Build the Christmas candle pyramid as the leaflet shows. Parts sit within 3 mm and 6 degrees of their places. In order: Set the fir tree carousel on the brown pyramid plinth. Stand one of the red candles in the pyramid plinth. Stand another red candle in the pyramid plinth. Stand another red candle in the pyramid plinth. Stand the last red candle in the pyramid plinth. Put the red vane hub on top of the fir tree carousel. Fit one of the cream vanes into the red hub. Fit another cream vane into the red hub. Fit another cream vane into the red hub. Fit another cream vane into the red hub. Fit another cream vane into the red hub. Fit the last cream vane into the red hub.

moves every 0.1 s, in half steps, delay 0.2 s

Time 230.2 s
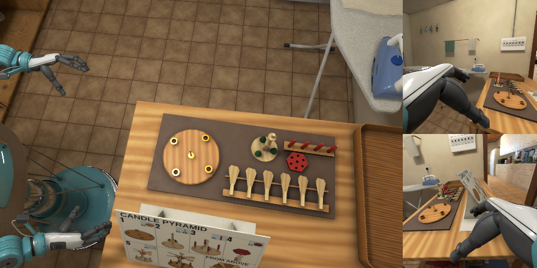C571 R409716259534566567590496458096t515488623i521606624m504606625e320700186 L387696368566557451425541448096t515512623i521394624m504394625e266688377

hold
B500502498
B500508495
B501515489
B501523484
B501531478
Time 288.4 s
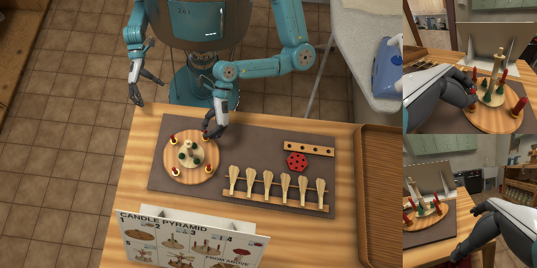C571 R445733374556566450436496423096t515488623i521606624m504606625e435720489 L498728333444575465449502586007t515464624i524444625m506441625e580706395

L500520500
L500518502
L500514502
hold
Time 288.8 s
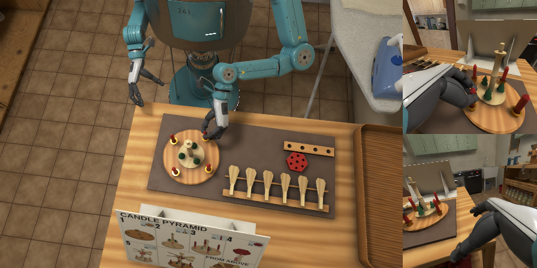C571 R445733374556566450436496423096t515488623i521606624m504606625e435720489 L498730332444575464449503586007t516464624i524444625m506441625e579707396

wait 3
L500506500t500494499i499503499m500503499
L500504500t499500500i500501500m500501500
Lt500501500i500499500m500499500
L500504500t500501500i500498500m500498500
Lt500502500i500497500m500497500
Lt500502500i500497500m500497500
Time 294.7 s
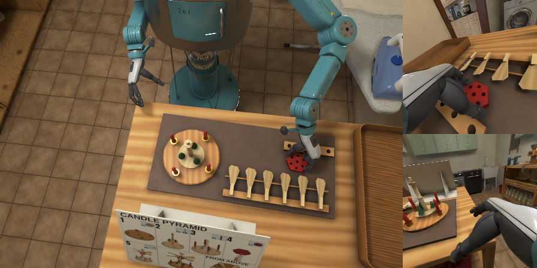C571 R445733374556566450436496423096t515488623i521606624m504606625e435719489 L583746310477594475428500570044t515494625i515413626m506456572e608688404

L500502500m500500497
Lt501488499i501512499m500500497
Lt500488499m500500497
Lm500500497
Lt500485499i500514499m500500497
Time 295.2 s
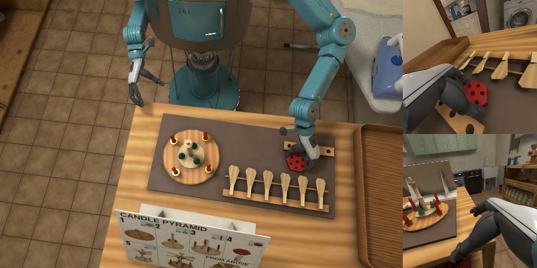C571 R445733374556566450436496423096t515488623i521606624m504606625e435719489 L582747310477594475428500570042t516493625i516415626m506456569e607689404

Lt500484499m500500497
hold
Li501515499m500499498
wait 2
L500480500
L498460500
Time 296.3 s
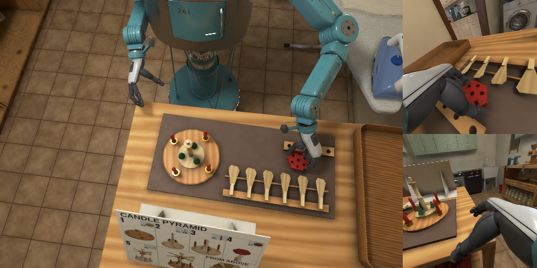C571 R445733374556566450436496423096t515488623i521606624m504606625e435719489 L582742310476594475429500570042t515492625i515415626m506455564e609686404

L409440503500550500500e498480482
L402438502500552500500e491482475
L400438502500554500500
L402436502500554500500
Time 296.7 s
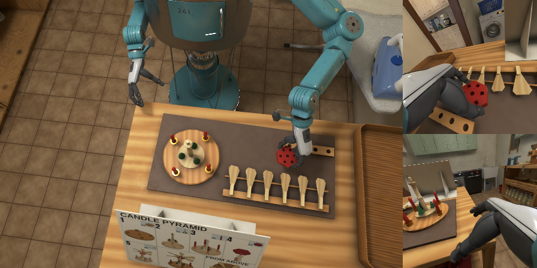C571 R445733374556566450436496423096t515488623i521606624m504606625e435719489 L566728311471594483452501588042t515492625i515415626m506455564e609682402

L402438502500554502500
L402438502500554502500
L402438502500554500500
L400438502500554500500
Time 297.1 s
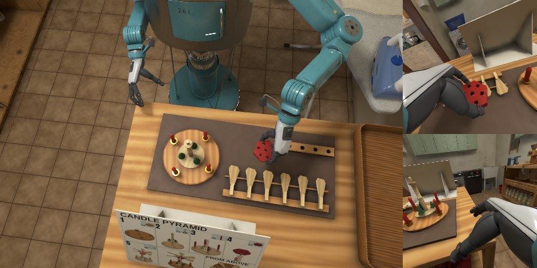C571 R445733374556566450436496423096t515488623i521606624m504606625e435719489 L545715312467594496490500600042t515492625i515415626m506455564e605678394

L398440503500554500500
L398446503500552500500
L395454503500552500500
L390464502500554502500e414474448
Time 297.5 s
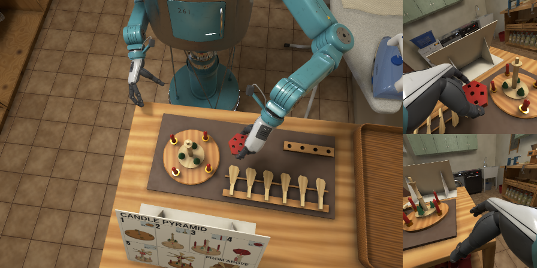C571 R445733374556566450436496423096t515488623i521606624m504606625e435719489 L523701313468594510531500595042t515492625i515415626m506455564e594675383

L388474503500554502500
L390482502498550500500
L407494503498542500500
L431508504498532500500
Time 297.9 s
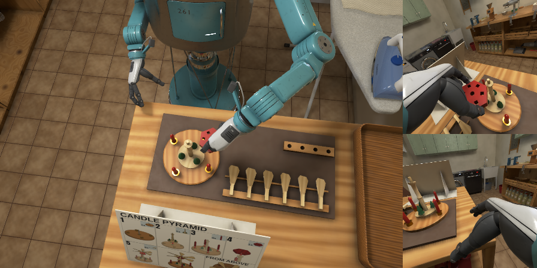C571 R445733374556566450436496423096t515488623i521606624m504606625e435720489 L500693314474594523565500576042t515492625i515415626m506455564e575669372

L462522502500518500500
L485530499
L498522498
hold
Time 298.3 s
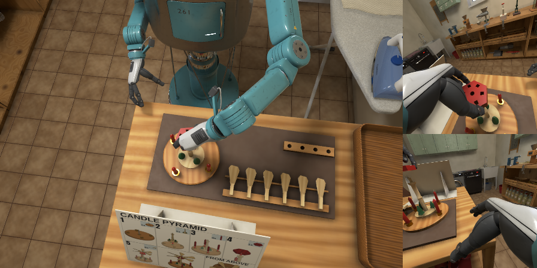C571 R445733374556566450436496423096t515488623i521606624m504606625e435720489 L485693315480594528581500558042t515492625i515415626m506455564e558667368

hold
hold
hold
L500504502498500500500
L501508504498498498500
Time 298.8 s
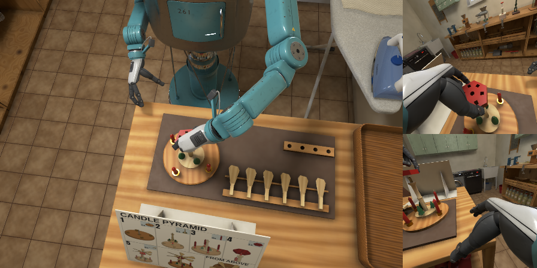C571 R445733374556566450436496423096t515488623i521606624m504606625e435720489 L484697315480594528582500557042t515492625i515415626m506455564e557668368

L500510502
L500508500500500500500
L500510500
L500512502
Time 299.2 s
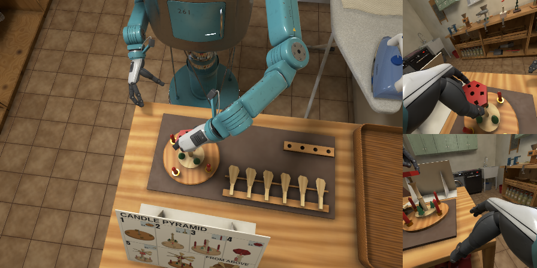C571 R445733374556566450436496423096t515488623i521606624m504606625e435720489 L484698315481594527581500558042t515492625i515415626m506455564e558669369

L500516500
L500518500
L500518500
L500516500
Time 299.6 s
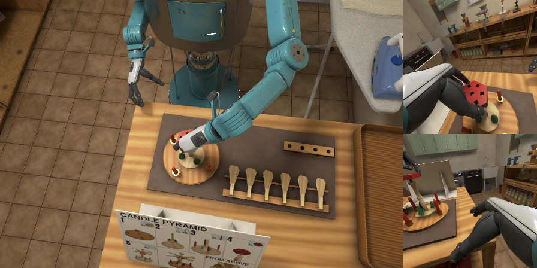C571 R445733374556566450436496423096t515488623i521606624m504606625e435720489 L484701315480594527582500558042t515492625i515415626m506455564e558671369

L500512500
hold
hold
hold
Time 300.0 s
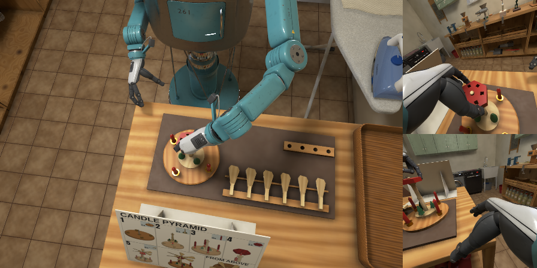C571 R445733374556566450436496423096t515488623i521606624m504606625e435720489 L484704316480594527582500558042t515492625i515415626m506455564e558673369

hold
Lt501492500i501507500
Lt499500500i500501500
L500500500t500501500i500499500
Lt500502500i500499500
Lt500502500i500498500
Lt500503500i500497500
Lt500506500i500493500m500501504
Lm500500506
Lm500500506
Lt500502500i500498500m500500506
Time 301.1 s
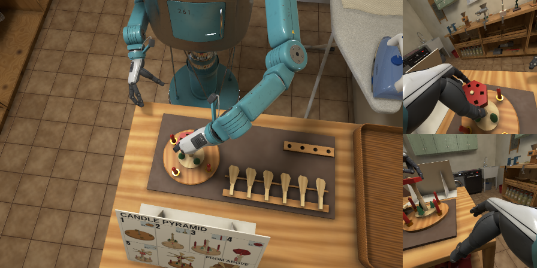C571 R445733374556566450436496423096t515488623i521606624m504606625e435720489 L484704316481594527582500558048t515496625i515411626m506455564e558673369

L500496500m500501505
L502478498
L507458493498502498500
L521462485485510495500m500500501
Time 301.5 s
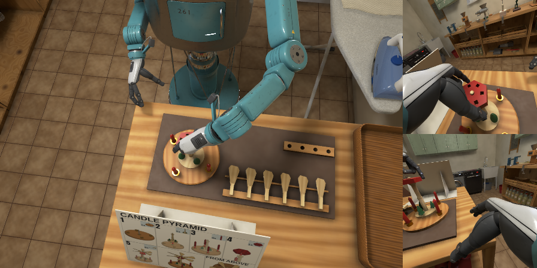C571 R445733374556566450436496423096t515488623i521606624m504606625e435720489 L484704316481594527582500558056t515501625i515405626m506456571e558673369

L538480476470518492500i500501500
L549498469461522490500t500497500i500503500e533492503
L553508469457526489500t500494500i500506500
L555514470454526487500t500490500i500510500
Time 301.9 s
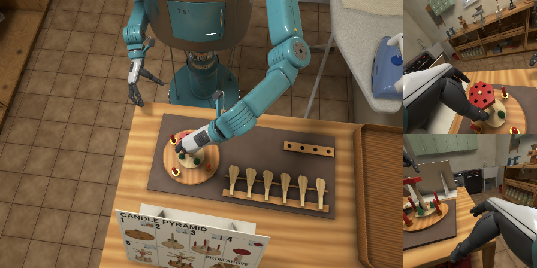C571 R445733374556566450436496423096t515488623i521606624m504606625e435720489 L487698313484597520584503554056t515501625i515405626m506457574e560669369

L555518470456526487500t500491500i500510500
L553520471456526487500t500491500i500510500
L551522471454526487500t500491500i500510500
L550530473454526487500t500492499i500511499
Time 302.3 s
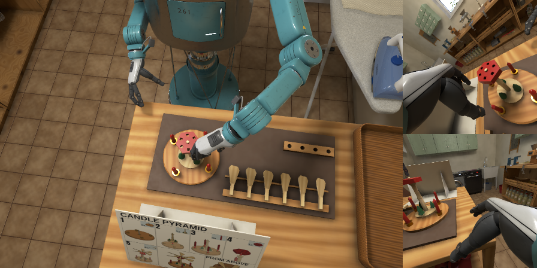C571 R445733374556566450436496423096t515488623i521606624m504606625e434720489 L501700304495599486594510532042t515493625i515415626m506457574e569670371

L546538474456526487500t500492499i500511499
L542546477456526487500t500491500i500506500
L539554480455526489500t500492500i500504500
L537566480455526489500t500499500
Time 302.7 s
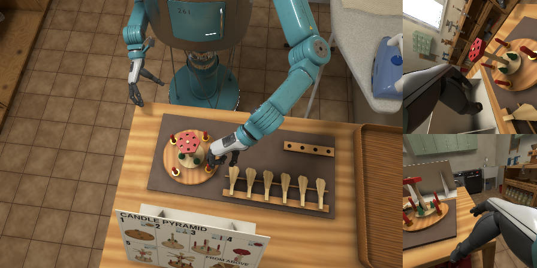C571 R445733374556566450436496423096t515488623i521606624m504606625e434720489 L510705298498591458599508512028t515484625i515426625m506457574e577676375

L534580479459526488500t501495499i501509499m500500498
L525590481469518490500t500501500i499500500m500500501
L515590485480510494500t500494499i500505499m500500499e486536513
L506572491491506496500t500500501i500497500m500500501
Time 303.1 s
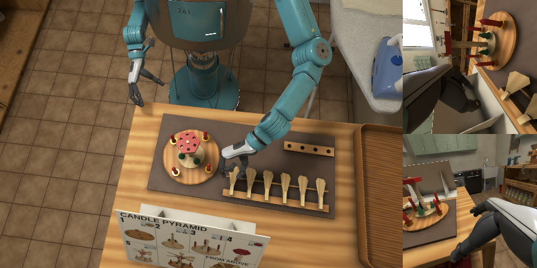C571 R445733374556566450436496423096t515488623i521606624m504606625e435720489 L519719291493571430599499489018t515477624i516432625m506457574e582685381

L501550496t500498500i500502500
L500524498t500501501i500497501
hold
L500500500
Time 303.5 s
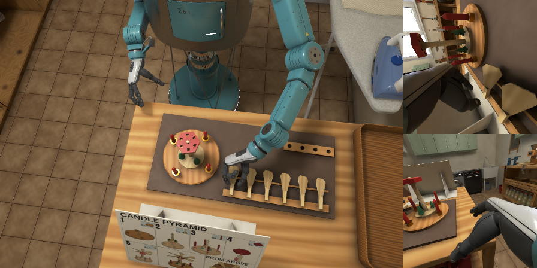C571 R445733374556566450436496423096t515488623i521606624m504606625e435720489 L521734289491565424599495484014t515474624i516434625m506457574e579691383

hold
hold
L499516494t500498500i500501500
L498532490498500500500t500497500i500503500
L496538491t500494499i500504499
